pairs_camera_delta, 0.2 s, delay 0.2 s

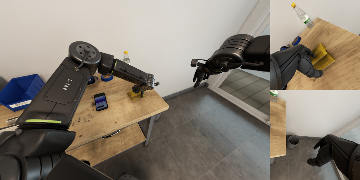R 293 -35 438, 0 75 67, 36 -62 70, 23, tips 13 15 105, 13 63 106, 5 36 62, -8 34 55, -18 33 50. L 31 30 651, 0 75 66, 48 58 -65, 30, tips 13 -10 105, 12 -69 105, 5 -37 62, -8 -34 55, -18 -33 50. Camera 499, 0 -75 -67

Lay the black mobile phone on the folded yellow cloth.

R: position x=+1 y=+0 z=+0 grip=-1 index index_x=+0 index_y=+0 index_z=+0 middle middle_x=+0 middle_y=+1 middle_z=+0 little little_x=+0 little_y=+0 little_z=+0 | L: position x=+19 y=+4 z=-51 rotation rx=+0.0 ry=+6.5 rz=+5.7 thumb thumb_x=+0 thumb_y=+0 thumb_z=+0 index index_x=+0 index_y=+0 index_z=+0 middle middle_x=+0 middle_y=+0 middle_z=+0 ring ring_x=+0 ring_y=+0 ring_z=+0 little little_x=+0 little_y=+0 little_z=+0
